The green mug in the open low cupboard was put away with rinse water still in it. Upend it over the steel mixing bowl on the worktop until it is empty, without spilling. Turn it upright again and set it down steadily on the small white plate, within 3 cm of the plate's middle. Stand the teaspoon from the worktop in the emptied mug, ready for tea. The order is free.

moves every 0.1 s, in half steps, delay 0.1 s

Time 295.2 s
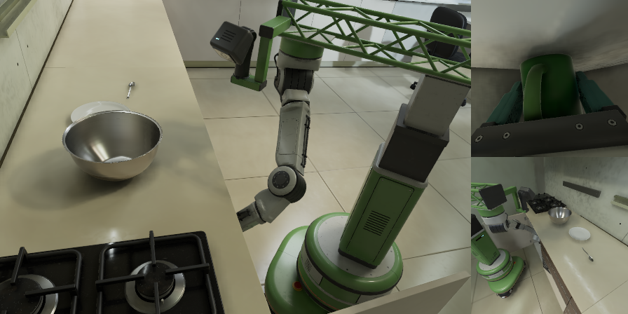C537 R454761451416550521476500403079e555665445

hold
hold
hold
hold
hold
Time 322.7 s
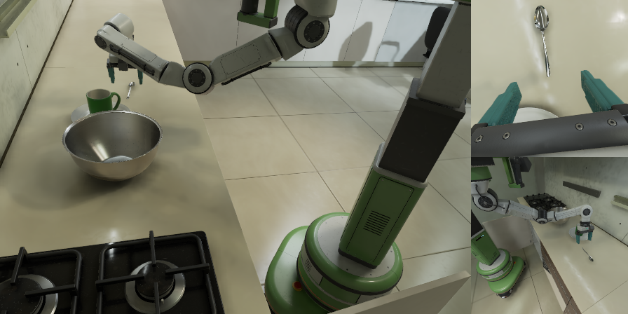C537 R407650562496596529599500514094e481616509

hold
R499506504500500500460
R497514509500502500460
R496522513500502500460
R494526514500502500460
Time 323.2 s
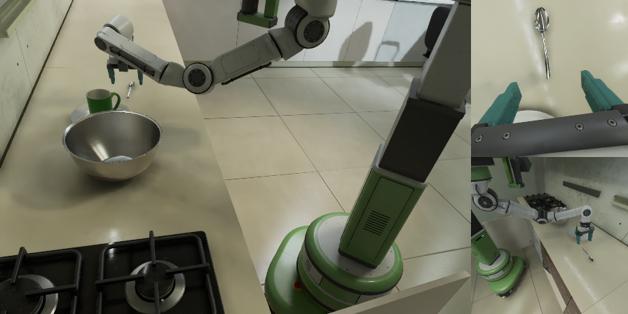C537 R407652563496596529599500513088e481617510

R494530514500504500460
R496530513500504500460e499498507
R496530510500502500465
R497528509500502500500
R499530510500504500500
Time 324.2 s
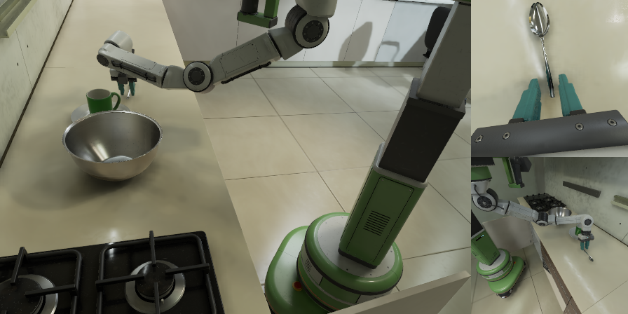C537 R405666568498595530600500508030e481618515

hold
R500502500
hold
hold
R500500500500502500470
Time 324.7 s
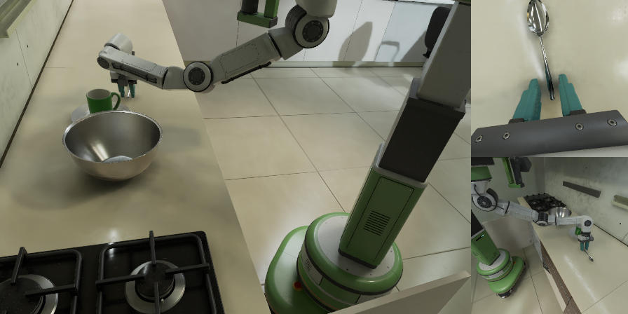C537 R405668568498596529600500508030e481618515

hold
hold
hold
hold
R501500501
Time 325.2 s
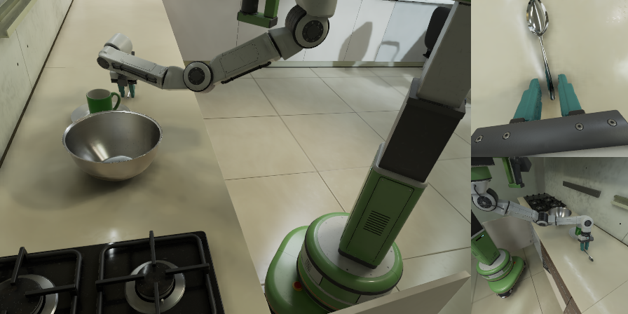C537 R405668567498596529600500507019e481618515

hold
hold
hold
hold
hold
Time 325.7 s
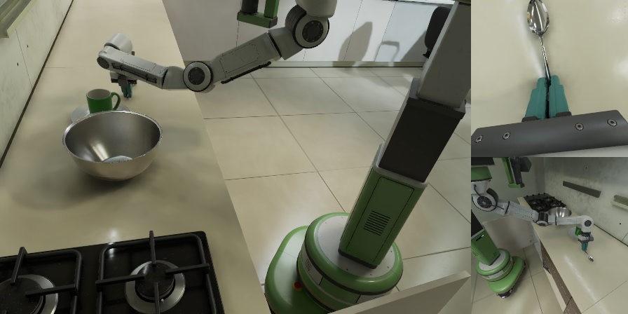C537 R405668568498596529600500507008e481618515

hold
R500488497500500503500
R499474496499504504500
R491450483493516513500
R484432470486528520500
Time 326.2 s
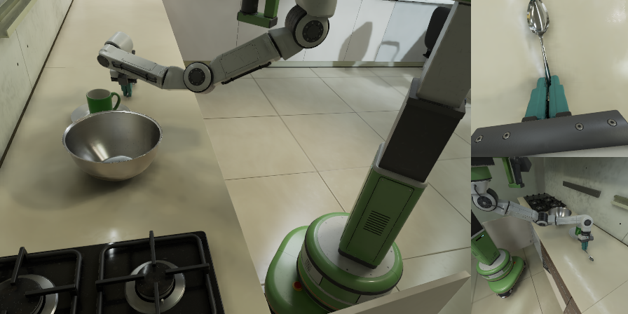C537 R405666567497596529600501506008e481618514

R476420456479542530500
R470418445473550538500e492470451
R467422437471554541500e497472441
R467426431468554541500
R465428430464552540500
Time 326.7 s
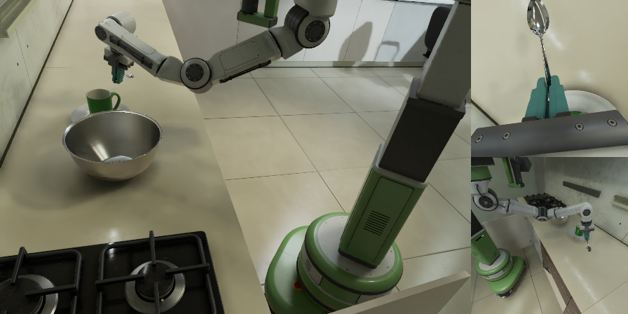C537 R398647555477596515590527466008e480612504

R465426427459548539500
R468426421457546536500
R470426417452544534500e512464433
R471426413449540532500e513458432
R472428414448534530500e515458436
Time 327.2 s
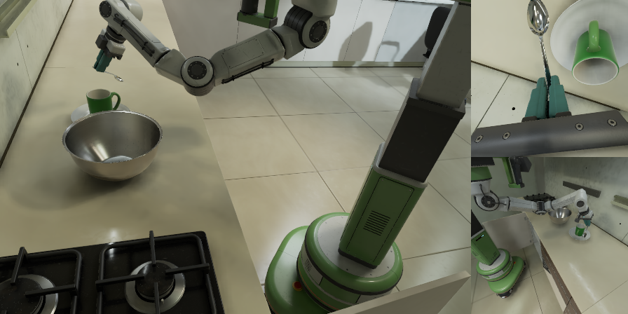C537 R389625533445583494549527417008e482602484

R477438427452528526500e516466446
R482448441459522522500e515472456
R488464461470516516500
R493480476482510510500
R496490490
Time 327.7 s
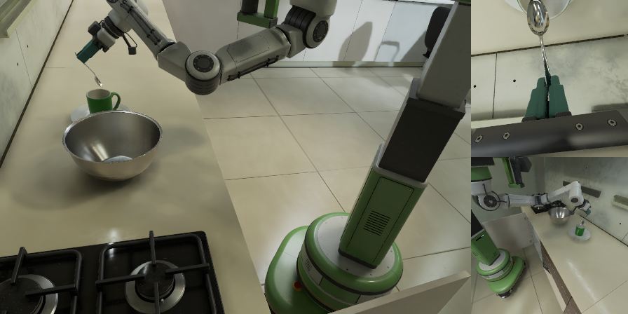C537 R384613517428567481528503404008e486596474

hold
R500498500500500500500
hold
R503502500
R503510500
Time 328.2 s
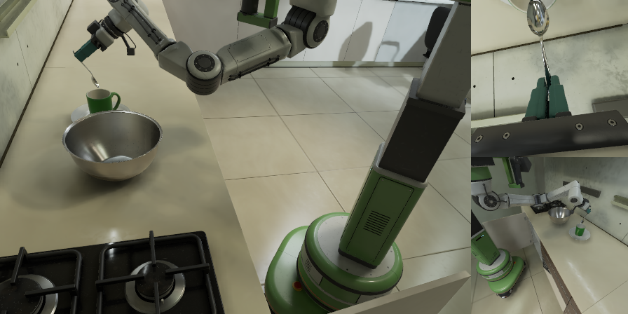C537 R383611516426565480526500403008e486595473

R503520500
R504534501
R506544503
R506548503
R506546500e511520497
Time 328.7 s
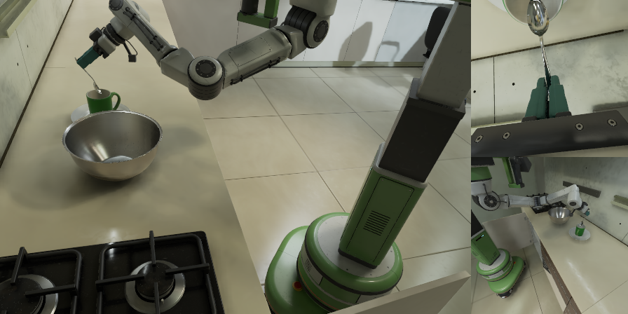C537 R384620516426565480526500403008e488602473

R507548501
R507546501
R507544501
R506540500
R504534501
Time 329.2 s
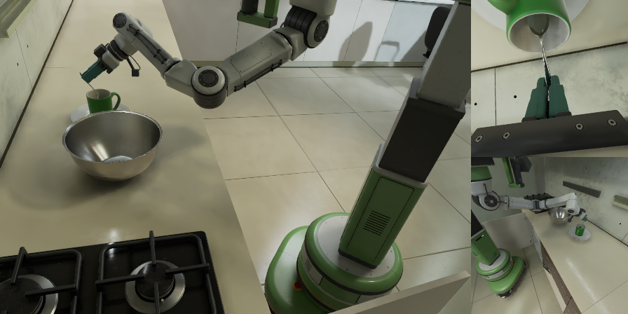C537 R386631516426565480526500403008e491606473

R503530500
R503526500
R503520500
R501510501
hold
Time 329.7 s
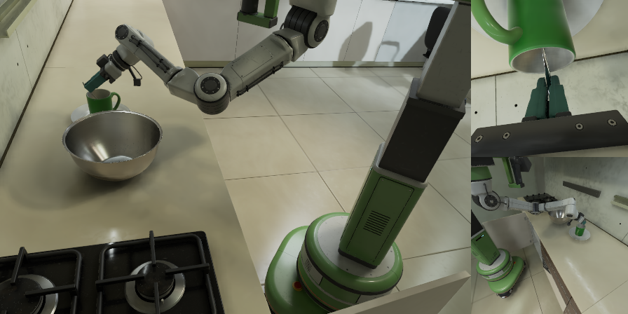C537 R387639516426565480526500403008e493611474

hold
hold
R501498499500500500527
hold
hold
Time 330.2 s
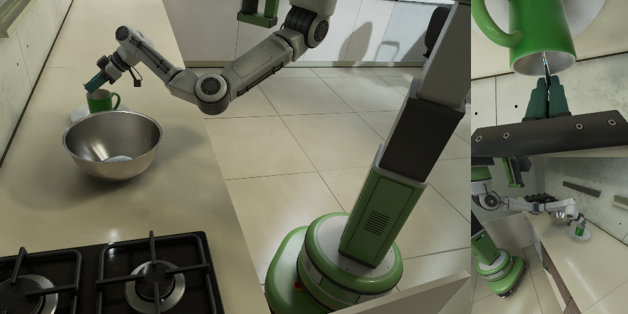C537 R387639516426565480526500403008e493611474

R501500501
hold
hold
R503496500
R509488503e500492494
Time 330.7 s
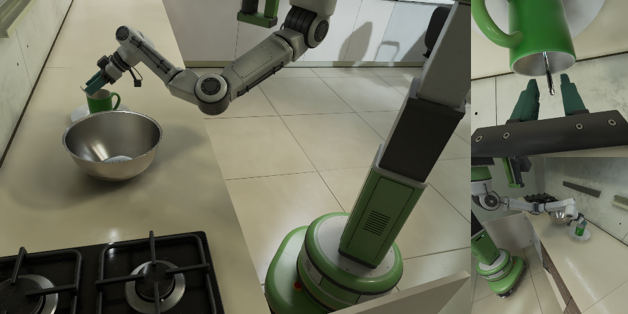C537 R387639516426565480526500403035e493612474

R518476504e501490490
R531462508e503488486
R538452510e504486484
R544446512e504486484
R545448514e503484486
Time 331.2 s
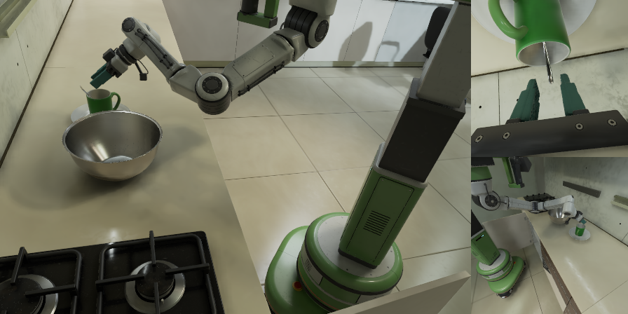C537 R394630518426564480526500403035e494608470

R543450511e500482486
R534456508
R524472507
R513484504
hold
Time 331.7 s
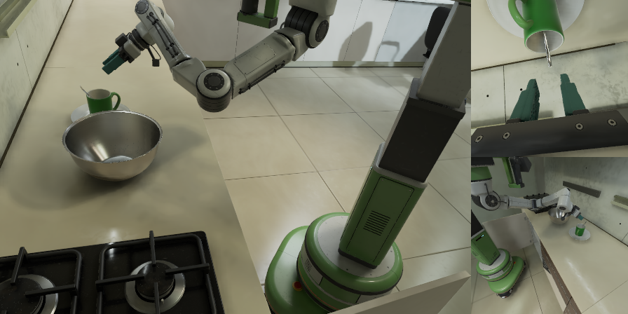C537 R403620521426565480526500403035e494605468

hold
hold
hold
hold
hold
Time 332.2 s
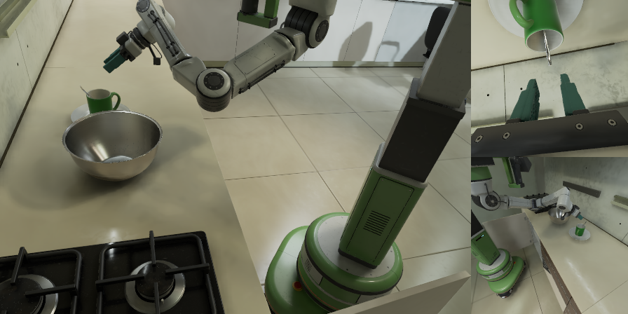C537 R403619521426565480526500403035e494605468

hold
hold
hold
hold
hold
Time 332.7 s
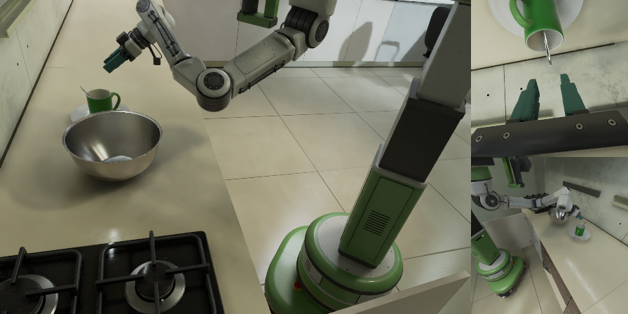C537 R403619521426565480526500403035e494605468

hold
hold
hold
hold
hold
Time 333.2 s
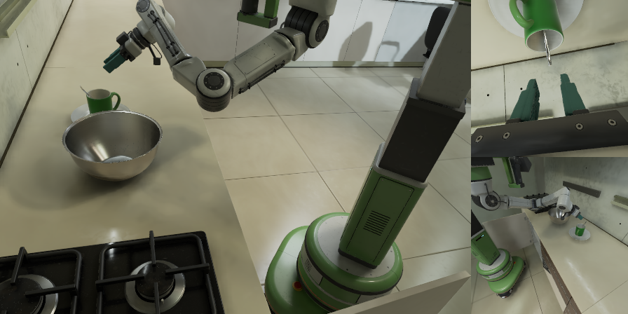C537 R403619521426565480526500403035e494605468

hold
hold
hold
hold
hold
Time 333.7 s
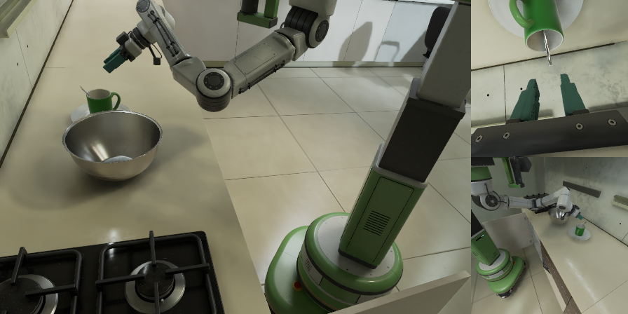C537 R403619521426565480526500403035e494605468

done
